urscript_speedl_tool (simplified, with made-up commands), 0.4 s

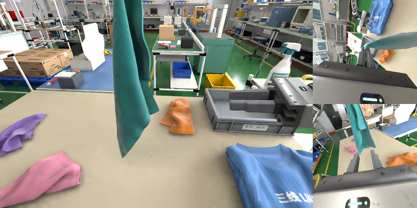R 174 172 266, -91 22 35, 36 0 93, 34. L -70 -69 351, 81 58 -9, -58 81 7, 2. Base. Head 6 34. Camera 463, 0 57 82, 100 0 0

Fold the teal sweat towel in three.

right: speedl(in_tool([0.000, 0.000, 0.000, 0.00, 0.00, 0.00]), a=5)
right: rq_move(176)
left: speedl(in_tool([0.000, 0.000, 0.000, 0.00, 0.00, 0.00]), a=5)
left: rq_move(255)
set_base([0.000, 0.000, 0.000])
set_head([0.00, 0.00])
